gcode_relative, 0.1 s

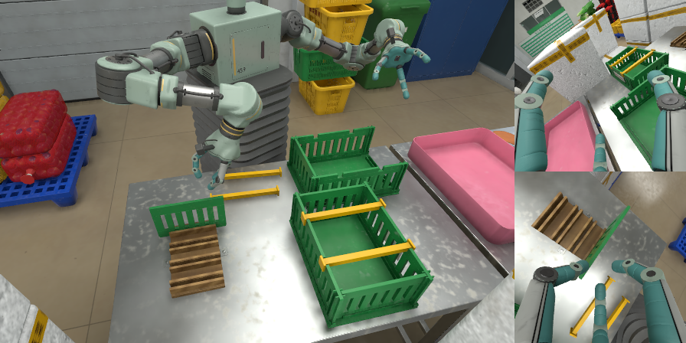R 413 -362 207, -13 -43 -89, -96 28 0, 39, tips 0 -28 146, 24 14 146, -24 14 147. L 521 284 357, 73 -62 -29, -64 -77 2, 142, tips 0 82 147, 71 -41 147, -71 -41 147. Base. Camera 986 -613 776, -60 44 -67, 59 81 -1

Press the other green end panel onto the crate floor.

T1 G91 G1 X-1.7 Y-8.0 Z-8.4 A0.1 B0.0 C-1.2 S39.7
T2 G91 G1 X0.0 Y-0.4 Z0.1
